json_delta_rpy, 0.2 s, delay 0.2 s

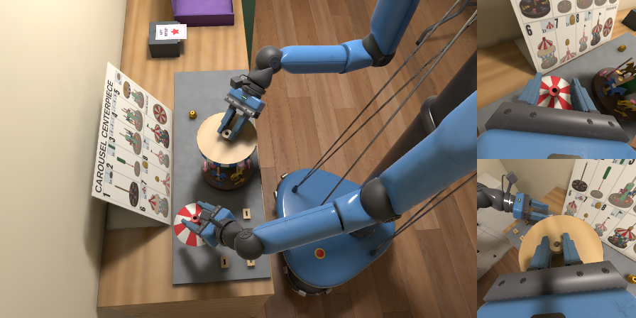R 481 -37 227, 54 61 -58, 75 -66 0, 26. L 585 150 103, 62 -56 -55, -67 -74 0, 56. Base. Camera 515 499 1090, -6 -46 -88, -100 8 3

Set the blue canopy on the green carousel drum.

{"right": {"position": {"x": -0.6, "y": 0.6, "z": -1.4}, "grip": 0.00}}
